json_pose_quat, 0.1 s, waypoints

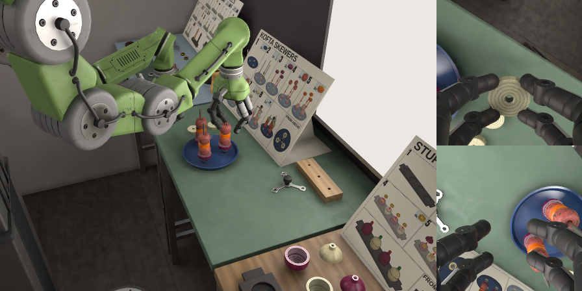R 502 56 170, 0 0 -100, -65 76 0, 34, tips 18 -25 146, 18 25 147, -18 25 146, -18 -25 147. L 395 287 83, 1 0 -100, -43 90 0, 19, tips 19 17 145, 18 -18 145, -18 -16 145, -18 16 145. Base. Camera 85 -794 795, 33 73 -59, 91 -41 -1
{"right": {"position": [0.502, 0.056, 0.170], "rotation": [0.000, -0.348, 0.937, 0.000], "gripper": 0.034, "thumb": [0.018, -0.025, 0.146], "index": [0.018, 0.025, 0.147], "middle": [-0.018, 0.025, 0.146], "ring": [-0.018, -0.025, 0.147]}, "left": {"position": [0.395, 0.287, 0.083], "rotation": [0.005, -0.222, 0.975, 0.001], "gripper": 0.019, "thumb": [0.019, 0.017, 0.145], "index": [0.018, -0.018, 0.145], "middle": [-0.018, -0.016, 0.145], "ring": [-0.018, 0.016, 0.145]}, "base": [0.000, 0.000, 0.000]}

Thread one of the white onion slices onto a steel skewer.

{"right": {"position": [0.517, 0.037, 0.160], "rotation": [0.001, -0.540, 0.842, -0.001], "gripper": 0.033, "thumb": [0.018, -0.025, 0.147], "middle": [-0.018, 0.025, 0.147]}, "left": {"position": [0.392, 0.224, 0.140], "rotation": [0.000, -0.225, 0.974, 0.003], "gripper": 0.004, "thumb": [0.019, 0.011, 0.144], "index": [0.018, -0.007, 0.142], "middle": [-0.018, -0.008, 0.143], "ring": [-0.018, 0.007, 0.142]}, "base": [-0.001, 0.000, 0.000]}
